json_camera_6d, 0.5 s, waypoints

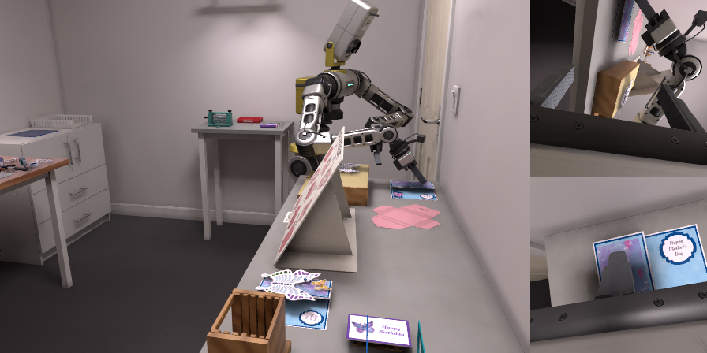R 560 13 1555, 61 79 8, -22 27 -94, 0. L 464 -106 1773, -7 59 -81, -10 -81 -58, 110. Base. Camera 488, -2 -96 -28
{"right": {"position": [0.560, 0.013, 1.555], "rotation": [0.760, -0.557, -0.336, -0.220, 0.266, -0.939], "gripper": 0.000}, "left": {"position": [0.464, -0.106, 1.773], "rotation": [0.992, -0.039, -0.119, -0.101, -0.809, -0.579], "gripper": 0.110}, "base": [0.000, 0.000, 0.000]}

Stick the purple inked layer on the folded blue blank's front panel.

{"right": {"position": [0.536, -0.028, 1.547], "rotation": [0.766, -0.549, -0.336, -0.216, 0.272, -0.938], "gripper": 0.011}, "left": {"position": [0.465, -0.105, 1.772], "rotation": [0.992, -0.038, -0.118, -0.100, -0.808, -0.581], "gripper": 0.110}, "base": [0.000, 0.000, 0.000]}
